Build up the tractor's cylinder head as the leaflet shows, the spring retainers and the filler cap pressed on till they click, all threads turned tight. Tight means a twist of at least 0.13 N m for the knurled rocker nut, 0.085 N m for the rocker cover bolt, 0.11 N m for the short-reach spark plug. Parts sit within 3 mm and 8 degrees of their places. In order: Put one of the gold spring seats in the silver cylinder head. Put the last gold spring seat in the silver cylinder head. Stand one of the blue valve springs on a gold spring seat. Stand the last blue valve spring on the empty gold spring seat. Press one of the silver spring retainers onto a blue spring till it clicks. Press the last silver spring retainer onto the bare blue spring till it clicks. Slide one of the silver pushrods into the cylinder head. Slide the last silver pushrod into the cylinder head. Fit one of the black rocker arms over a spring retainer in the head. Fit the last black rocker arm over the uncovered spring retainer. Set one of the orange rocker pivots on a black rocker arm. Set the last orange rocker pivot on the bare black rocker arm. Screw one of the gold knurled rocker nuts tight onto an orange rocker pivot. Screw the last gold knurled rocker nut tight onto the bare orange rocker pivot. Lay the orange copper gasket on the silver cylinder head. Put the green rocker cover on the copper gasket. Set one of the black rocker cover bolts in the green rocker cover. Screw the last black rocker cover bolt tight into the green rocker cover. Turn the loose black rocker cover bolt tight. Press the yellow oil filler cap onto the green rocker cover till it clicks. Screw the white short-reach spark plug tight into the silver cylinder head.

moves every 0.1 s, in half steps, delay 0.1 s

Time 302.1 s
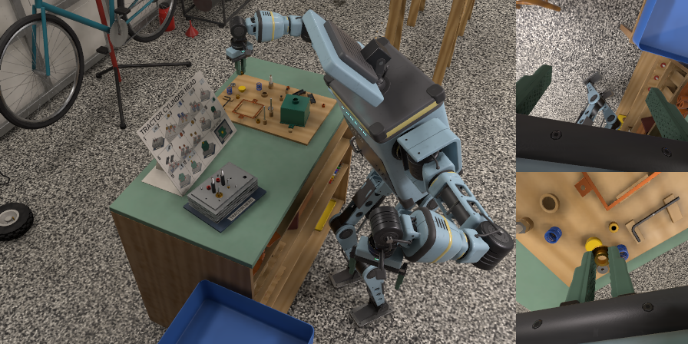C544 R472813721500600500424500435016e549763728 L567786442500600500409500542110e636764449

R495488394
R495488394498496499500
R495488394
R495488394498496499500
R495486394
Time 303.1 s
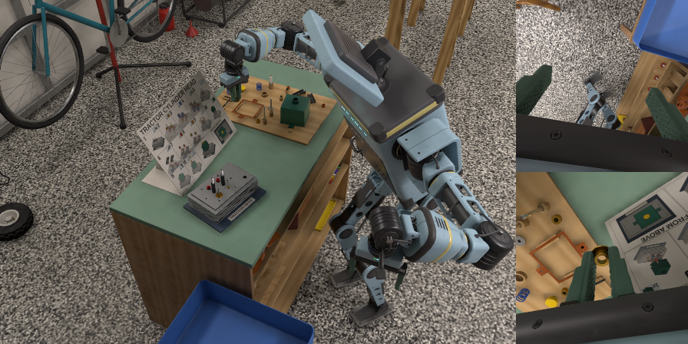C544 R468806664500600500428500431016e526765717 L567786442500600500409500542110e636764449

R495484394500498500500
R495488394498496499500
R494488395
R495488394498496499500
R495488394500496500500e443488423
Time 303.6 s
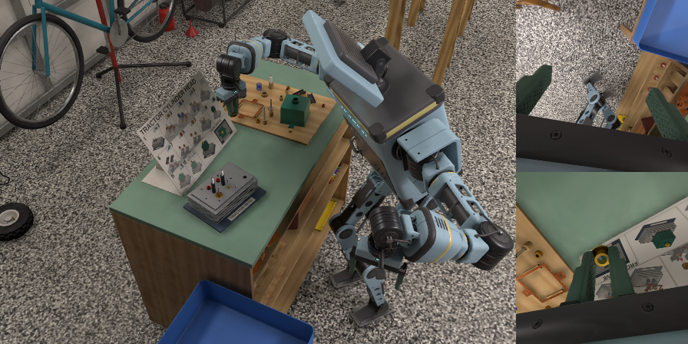C544 R467802636500600500430500429016e508764702 L567786442500600500409500542110e636764449

R495488394
R495486394499498502500
R496488395500496500500
R495486394500496500500
R494486395
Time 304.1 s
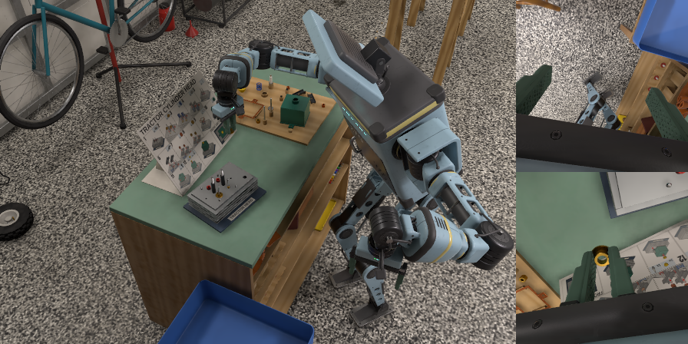C544 R465799607500600501432501427016e494762679 L567786442500600500409500542110e636764449

R494486395497496501500
R495490394e482484401
R495496394499498502500e489484400
R496514401500498500500e495496407
R495538412500496500500
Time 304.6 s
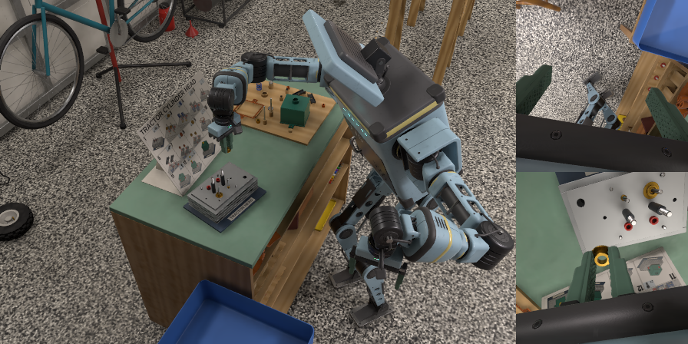C544 R464797576500600500434500425016e488759648 L567786441500600500409500542110e636764449

R496564434
R497576459
R500568482
R500548496
R500524500
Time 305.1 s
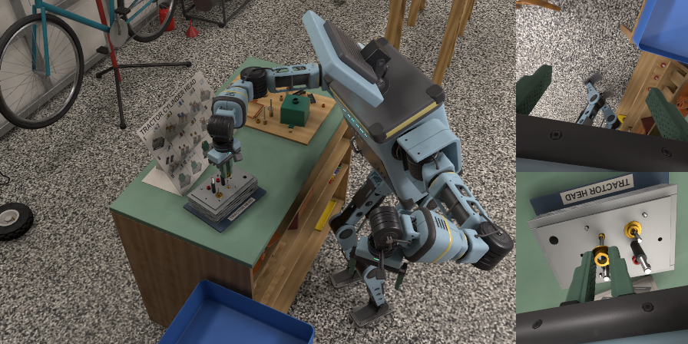C544 R463813566500600500435500424016e488766638 L567786442500600500409500542110e636764449

hold
R500500500
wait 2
R502502501
R502508501
R500520500
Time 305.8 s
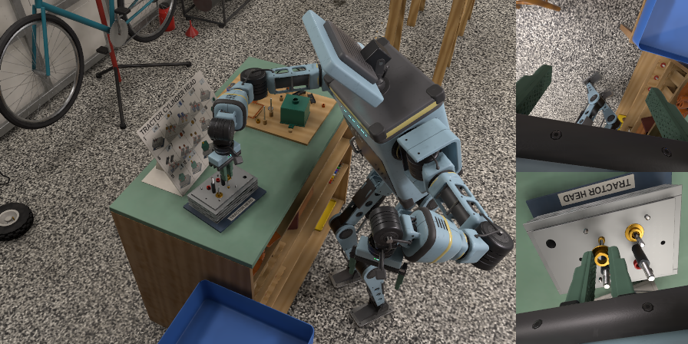C544 R463815566500600500435500424016e488768639 L567786442500600500409500542110e636764449

R500532500
R500538500
R500536500e501512503
R500530500
R500522500
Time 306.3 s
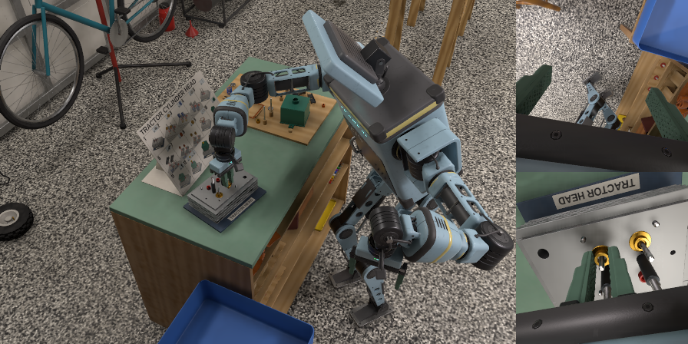C544 R463824566500600500435500424016e488772639 L567786442500600500409500542110e636764449

R500516500
R500514500
hold
hold
hold
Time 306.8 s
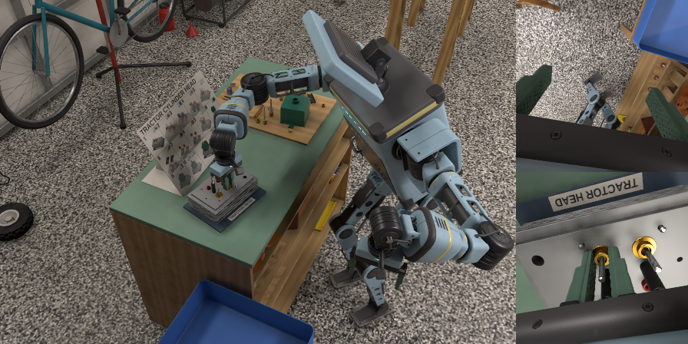C544 R464827566500600500435500424016e488773639 L567786442500600500409500542110e636764449

R500500500500500500510
hold
hold
hold
R500488500
R500468500
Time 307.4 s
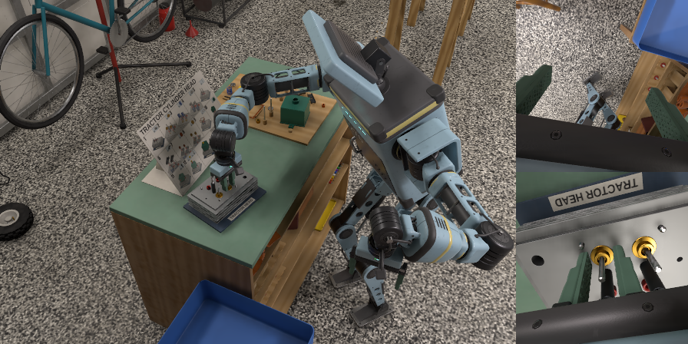C544 R464826566500600500435500424026e488773639 L567786442500600500409500542110e636764449

R499440502
R500416504
R503410517500500500510
R507422536e497458534
R511446562
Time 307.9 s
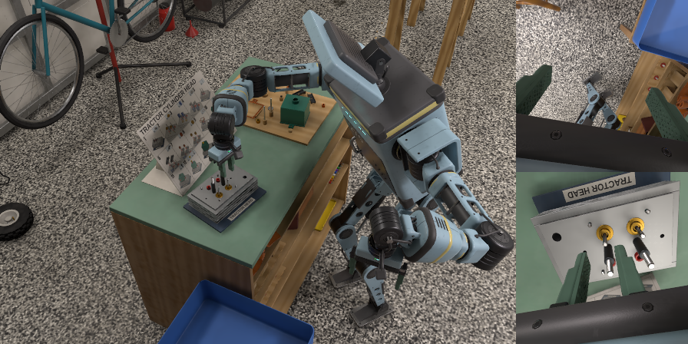C544 R464807570500600500435500424036e488764643 L567786441500600500409500542110e636764449

R512474587
R514496602
R517506605
R517510605e520506604
R517510605e528504601
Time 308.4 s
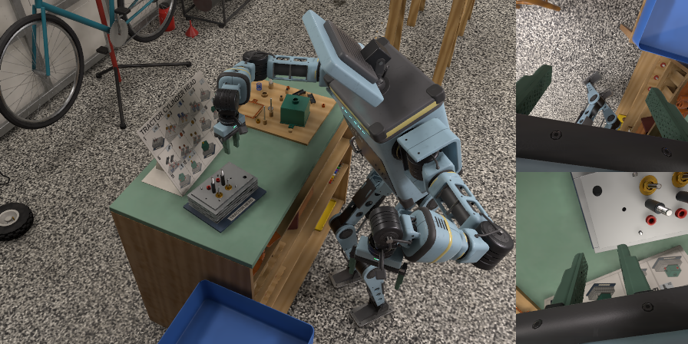C544 R468804593500600500435500424036e489764663 L567786442500600500409500542110e636764449

R516508602e534506598
R516508602e540504594
R517514605
R515510604
R515512604
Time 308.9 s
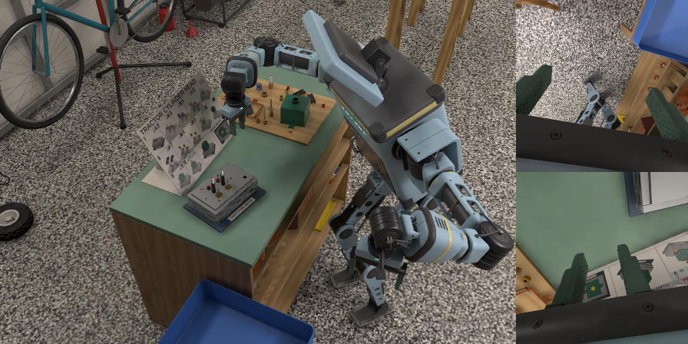C544 R473807624500600500435500424036e502766694 L567786442500600500409500542110e637764449

R516512607
R515514604
R516516602
R516518602
R516518602
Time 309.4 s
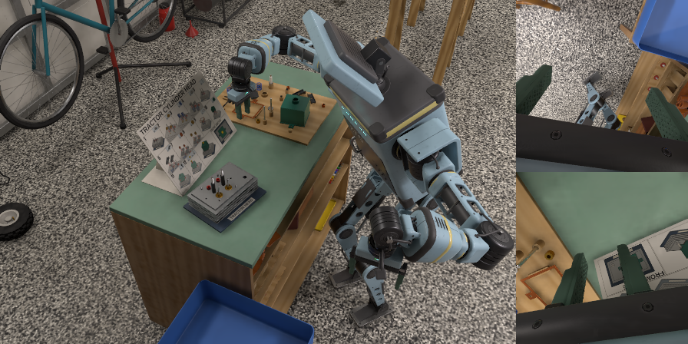C544 R477811652500600500435500424036e522766715 L567786442500600500409500542110e637764449

R516520602
R517520605
R516522602
R516524602e577492534
R515526604e572492525
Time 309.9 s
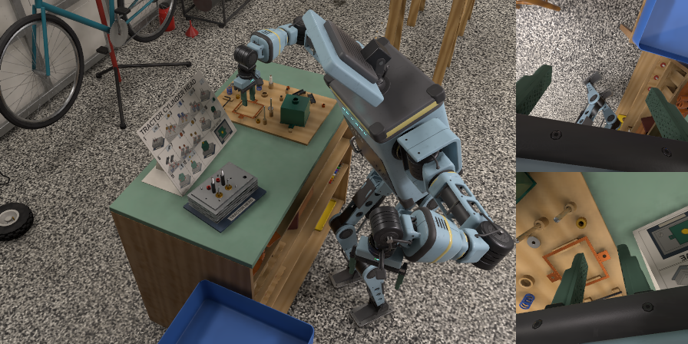C544 R482817680500600500435500424036e543763726 L567786442500600500409500542110e637764449

R516524602e568496521
R517526601
R515526600
R515528600
R517526601
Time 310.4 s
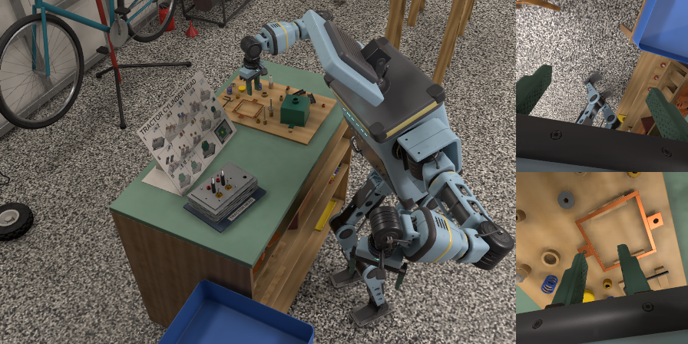C544 R486824707501600500435500424036e559761730 L567786442500600500409500542110e637764449

R517526601
R516526602e530500503
R513524594e523506502
R511522585
R509522562
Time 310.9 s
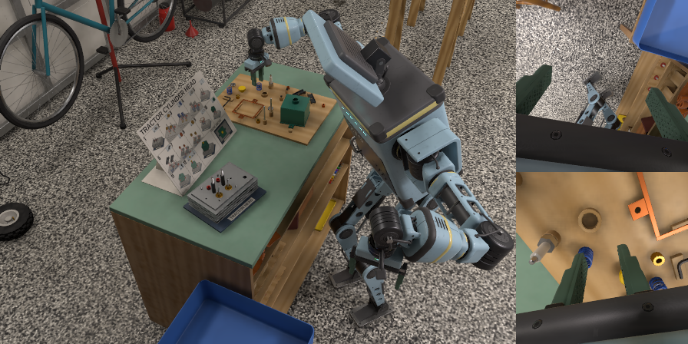C544 R490830731500600500435500424036e565761730 L567786442500600500409500542110e636764449

R506526534
R502522514
R500512504
hold
hold
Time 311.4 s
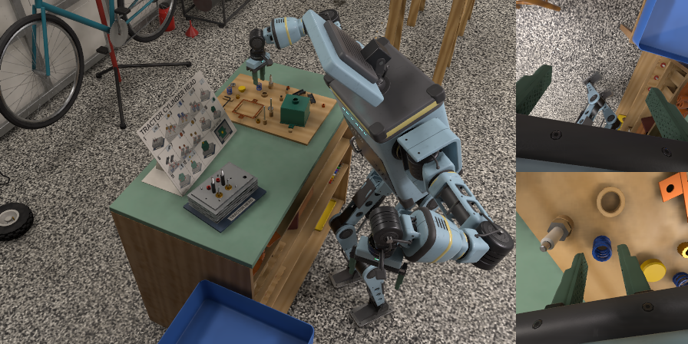C544 R491835738501600500435500424036e565761730 L567786442500600500409500542110e637764449

hold
R499512497
R499524497
R500528500
R500524500
R500514500
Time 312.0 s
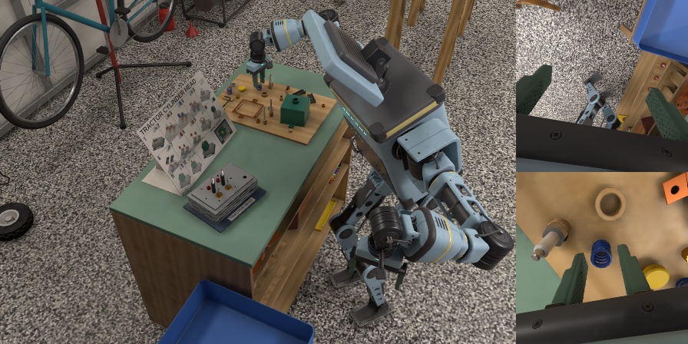C544 R491840738501600500435500424036e564762730 L567786442500600500409500542110e636764449

hold
hold
R500500500499500502477
hold
R500500500500500500500
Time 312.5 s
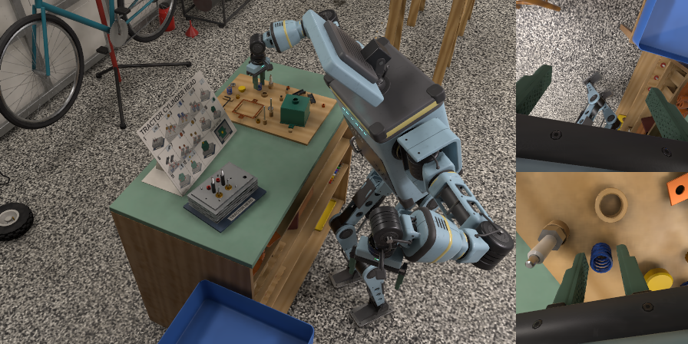C544 R491841738500600500435500424025e564762730 L567786442500600500409500542110e636764449

hold
hold
hold
R500480496
R498458486
R493452459
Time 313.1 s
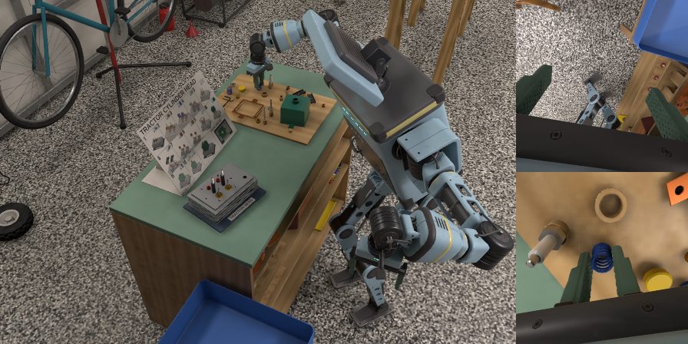C544 R491838737500600500435500424024e565761730 L567786442500600500409500542110e636764449

R487456432
R483458413e489504499
R480460405e483506499
R480460400e469506496
R480462400e460508495
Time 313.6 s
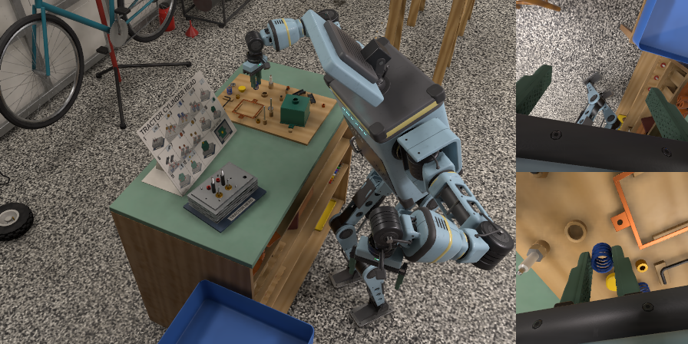C544 R487826717500600500435500424024e561761730 L567786442500600500409500542110e636764449

R480460400
R480460400
R480460400
R480460400
R480462400
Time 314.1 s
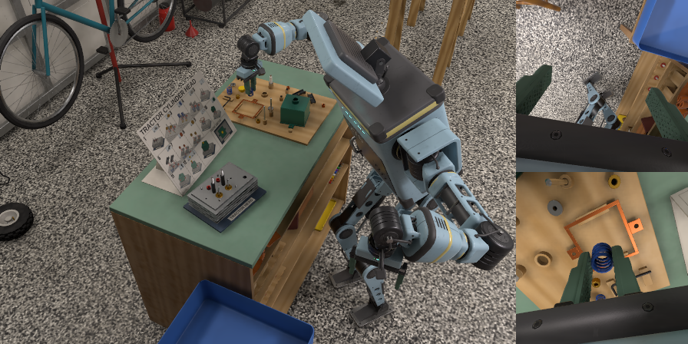C544 R481816690500600500435500424024e547763727 L567786442500600500409500542110e636764449

R480462400
R480464400
R480466400
R479470398
R479472398
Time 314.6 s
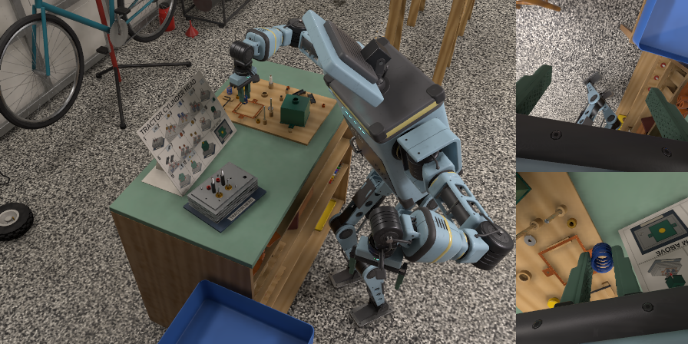C544 R477807666500600500435500424024e530765720 L567786442500600500409500542110e636764449

R480474396e419496438
R480478396e425490434
R478480395
R479484393
R480490396
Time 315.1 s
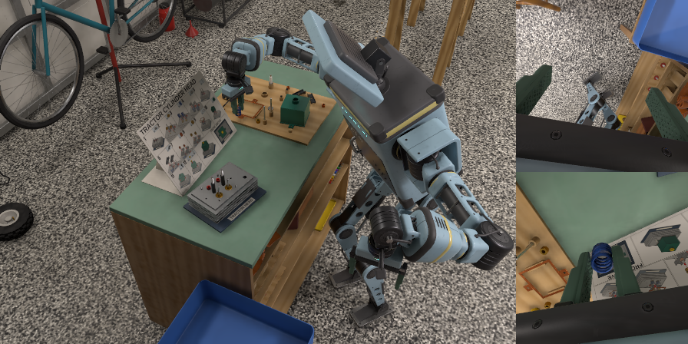C544 R471800635500600500435500424024e505764698 L567786442500600500409500542110e636764449

R480490396
R479492393
R479496393e457490407
R479498393e464488406
R479498393e470490400
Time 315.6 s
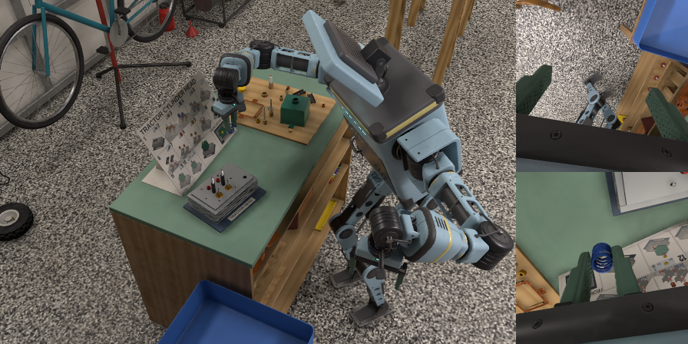C544 R466798609500600500435500424024e494763678 L567786442500600500409500542110e636764449

R480500396e476492400
R479498393
R479498393
R478498395
R479506398
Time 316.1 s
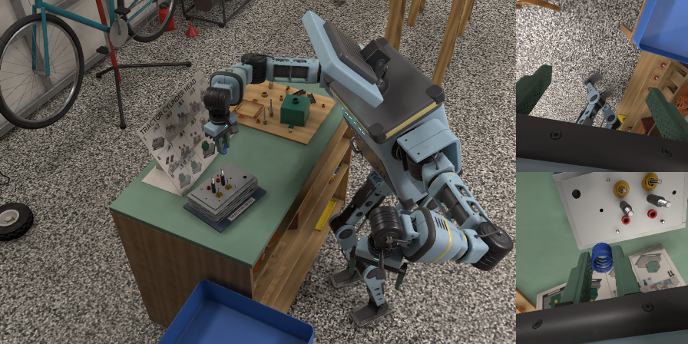C544 R460797580500600500435500424024e488760650 L567786442500600500409500542110e636764449

R481518403
R485540424
R489562448
R492562474e506524474
R497546492e501516494
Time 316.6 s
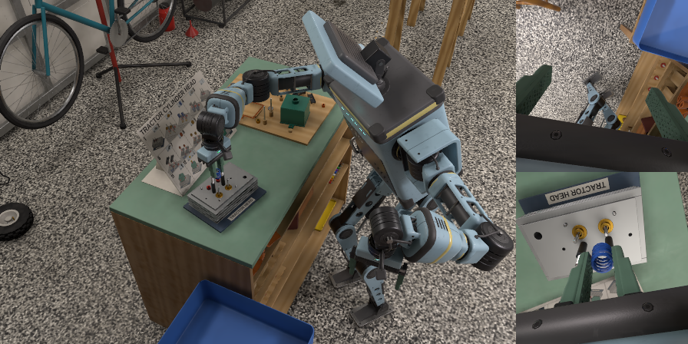C544 R456805558500600500435500424024e490762626 L567786441500600500409500542110e636764449

R500524500
hold
hold
hold
hold
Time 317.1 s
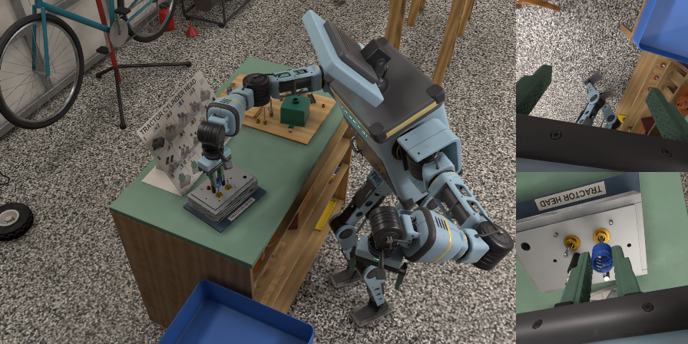C544 R455812557500600500435500424024e491765625 L567786442500600500409500542110e636764449

R500502500
R503508499
R503522499
R500532500
R500536500
R500532500
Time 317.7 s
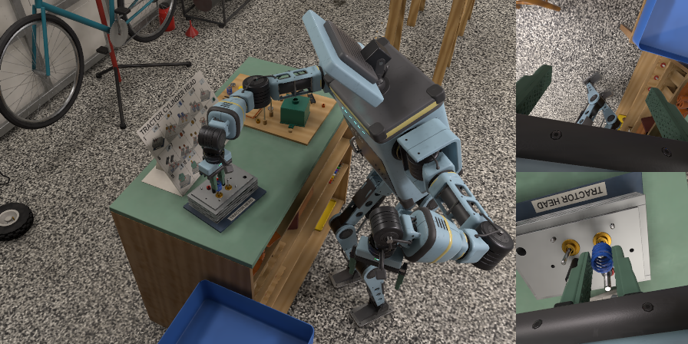C544 R456817557500600500435500424024e490767626 L567786442500600500409500542110e636764449

R500526500
R500520500
R500516500
R500516500
hold
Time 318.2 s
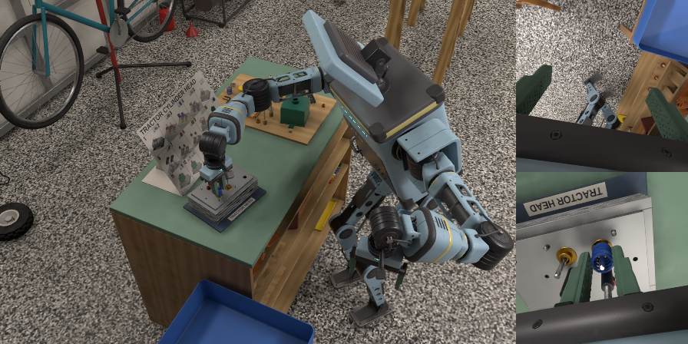C544 R456823557500600500435500424024e491771626 L567786442500600500409500542110e636764449

hold
hold
R500500500500500500510
hold
hold
hold
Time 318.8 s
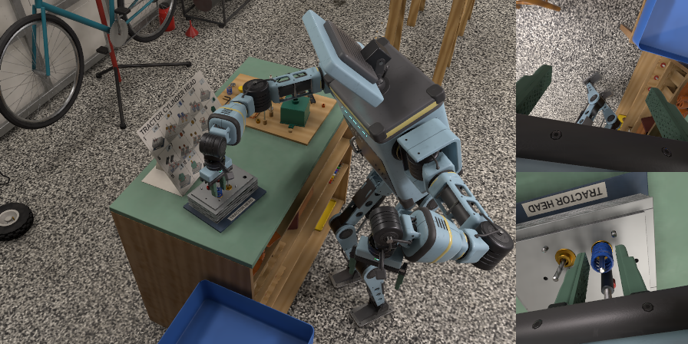C544 R456824557500600500435500424034e491771626 L567786442500600500409500542110e636764449

R500488500
R500468500
R501440503
R503418508
R506416525500500500503e493454523
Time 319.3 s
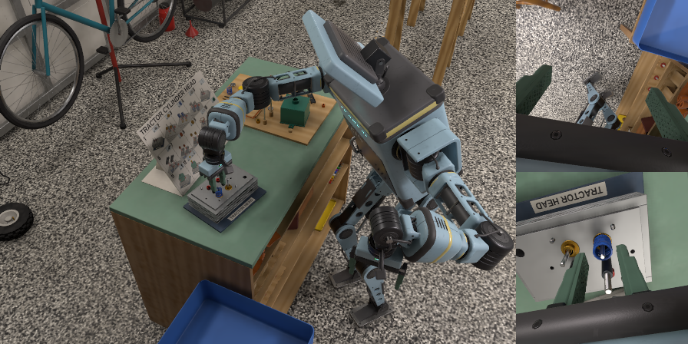C544 R456812558500600500435500424034e490766627 L567786441500600500409500542110e636764449

R512436550e488466554
R515460577e485484584
R519486597
R520498604
R523506608
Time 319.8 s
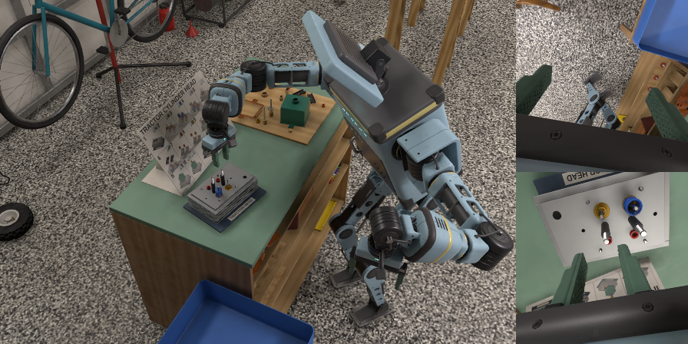C544 R459803575499600500435499424037e488762643 L567786442500600500409500542110e636764449

R523506606
R523506606e518506603
R521506607e525502602
R521506607
R520508609
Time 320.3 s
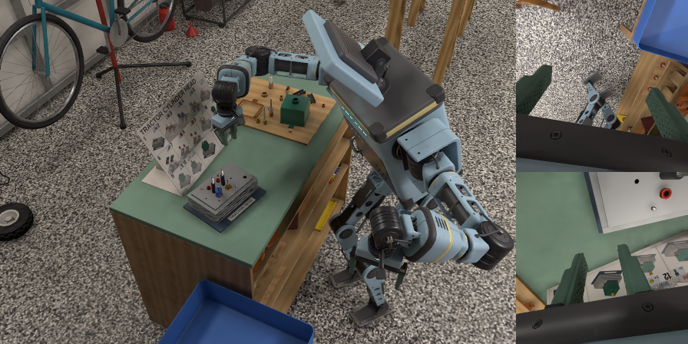C544 R466804607499600500435499424037e493765677 L567786442500600500409500542110e636764449

R518506608
R514508606
R512510607
R508512605
R505514606
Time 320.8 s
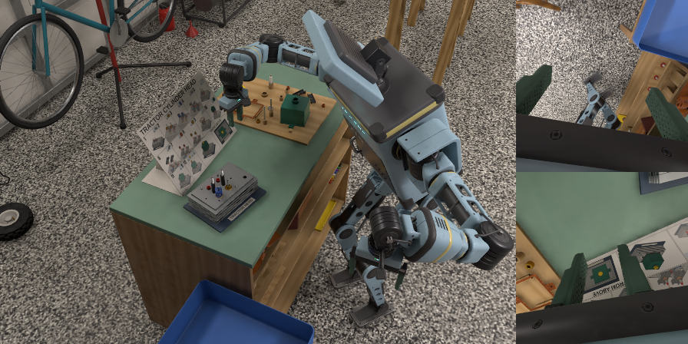C544 R470806632500600499435499424037e504767697 L567786442500600500409500542110e636764449

R503516607
R498518607
R494520608
R490522606
R488524605
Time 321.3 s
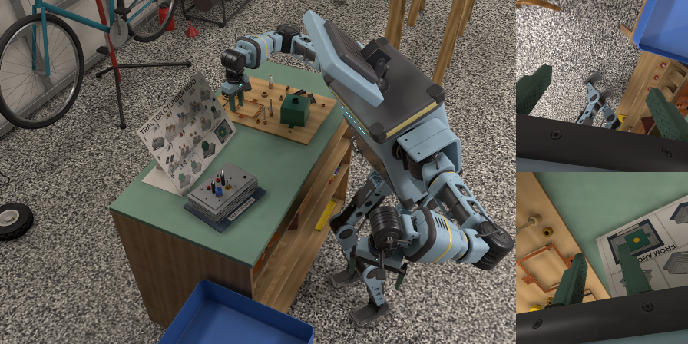C544 R469811661500600500435500424037e522767715 L567786442500600500409500542110e636764449

R487526604
R483526602
R480526603
R479526603
R479528603
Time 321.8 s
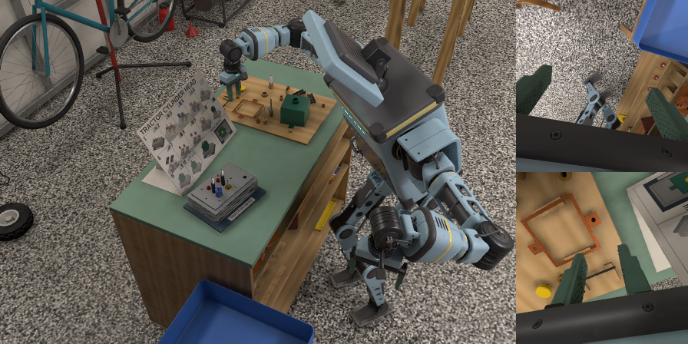C544 R464818692500600499435500424037e535765723 L567786442500600500409500542110e636764449

R480528603
R479526601
R479528601
R479528601
R482530591
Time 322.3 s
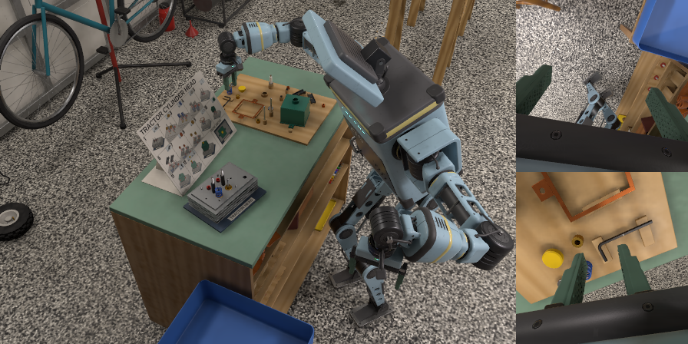C544 R459826720500600500435500424037e536765723 L567786442500600500409500542110e636764449

R486532573
R490536550
R493536525
R497528507
R500514500
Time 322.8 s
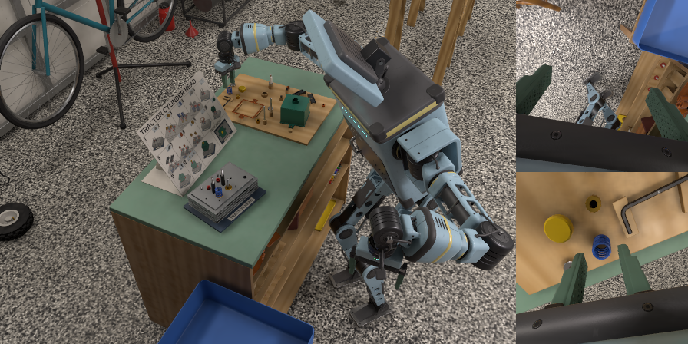C544 R457834731500600500435500424037e532767721 L567786442500600500409500542110e636764449

hold
hold
hold
R500512500
R499524502
R499528502
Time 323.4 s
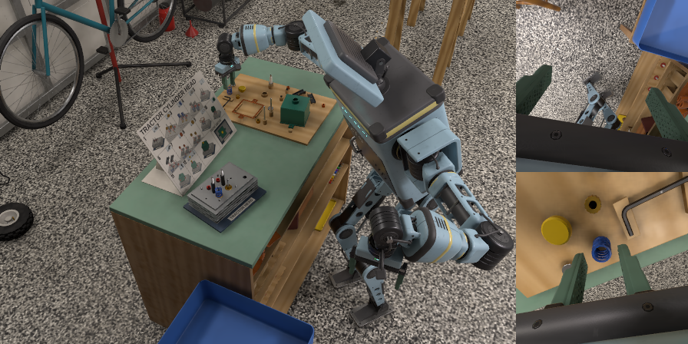C544 R457837731500600500435500424037e532768721 L567786442500600500409500542110e636764449

R500524500
R500516500
hold
hold
R500498500500500500476
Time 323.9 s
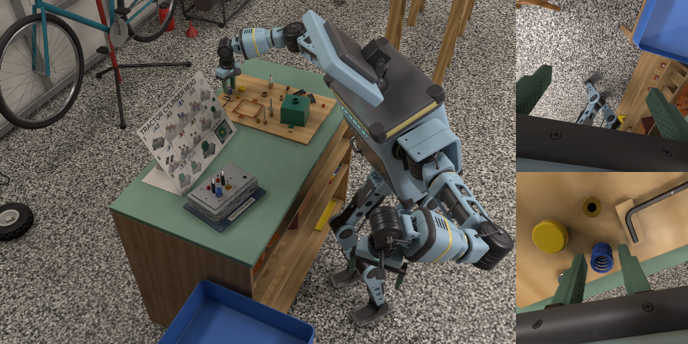C544 R457841731500600500435500424037e531769720 L567786442500600500409500542110e636764449

hold
hold
hold
hold
hold
R501480494
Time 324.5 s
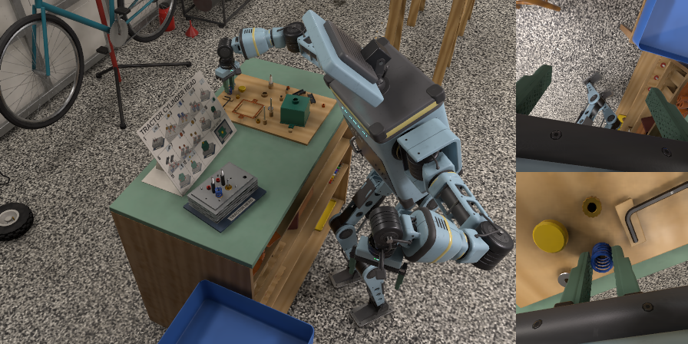C544 R457841731500600500435500424024e531769721 L567786442500600500409500542110e636764449

R502462486
R507458461
R513466435
R516470415
R519472403
